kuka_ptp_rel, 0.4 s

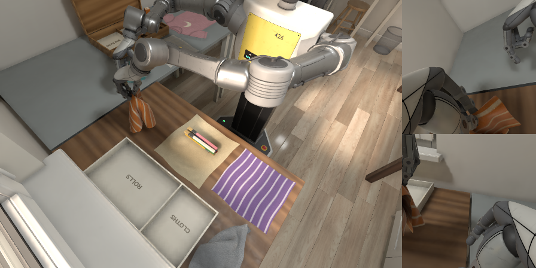R joints -16 76 15 133 64 -57 60, 496 -443 148, 10 40 -91, 97 -24 0, 23, tips 14 24 134, 16 78 135, 7 47 80, -11 44 71. L joints 102 13 -84 84 78 -48 41, 598 -284 208, 0 0 -100, -50 87 0, 0, tips 18 -49 132, 25 -62 136, 6 -59 135, -11 -54 132. Torso joints 670. Base. Camera 881 251 774, -46 -32 -83, -64 77 6

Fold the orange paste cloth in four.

R: PTP_REL {A1 3.16, A2 5.96, A3 -4.36, A4 -2.55, A5 1.80, A6 -0.14, A7 -9.65}
R: GRIP(27.1)
R: SET_thumb({thumb_x -0.2, thumb_y -1.5, thumb_z 0.0})
R: SET_index({index_x 0.1, index_y 2.2, index_z 0.0})
L: PTP_REL {A1 0.24, A2 0.77, A3 -0.13, A4 5.86, A5 -4.09, A6 -1.12, A7 6.66}
